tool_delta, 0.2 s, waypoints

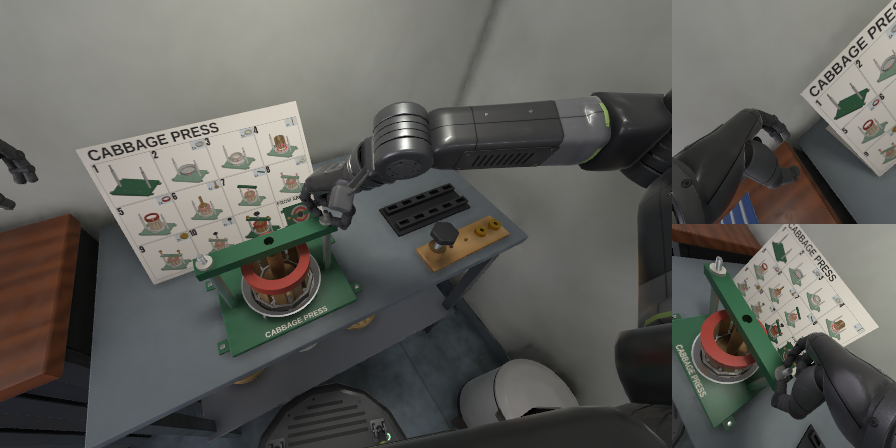R -14 396 324, 0 100 -4, -82 2 57, 11, tips 17 29 107, 18 64 108, 6 44 63, -10 42 56, -22 42 51. L -517 316 322, 1 100 0, 23 0 -97, 45, tips 16 -17 125, 24 -77 126, 7 -77 126, -10 -40 66, -22 -39 59. Base. Head -9 49. Camera 573, 1 78 62, 100 -1 0

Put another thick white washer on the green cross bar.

R500500500500500500503t499497500i500501500m500500500r500500500l500500500 L500500500500500500500t500500500i500500500m500500500r500500500l500500500 B500500500
